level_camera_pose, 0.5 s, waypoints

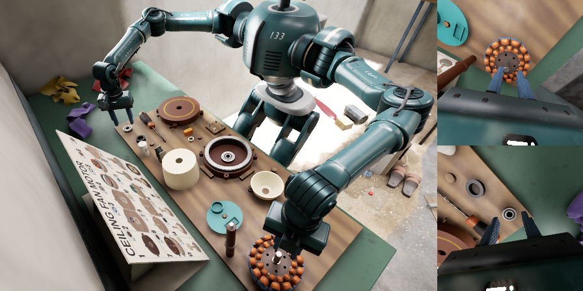R -378 601 736, 1 100 -1, -99 1 -17, 47. L 141 537 216, -1 100 0, 88 0 -48, 28. Base. Camera 1485, -1 71 71, 100 1 0
R406650434501600499401501483047 L535634304499600500588500452028 B500500500

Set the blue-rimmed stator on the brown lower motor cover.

R406650434500600499402500483047 L533641303500600500587500450028
